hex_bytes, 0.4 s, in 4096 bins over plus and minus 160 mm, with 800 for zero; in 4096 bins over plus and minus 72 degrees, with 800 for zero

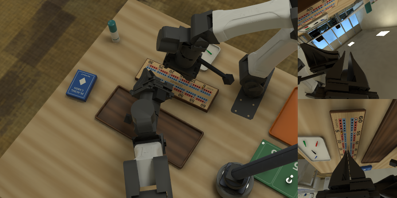R 12 1203 657, -30 95 8, -34 -3 -94, 3. L -107 1131 641, 16 0 99, -75 -65 12, 13. Camera 2055, -8 89 44, 100 9 0

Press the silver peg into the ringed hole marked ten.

87F7958EB8298267C8FFF800800800800800800D24
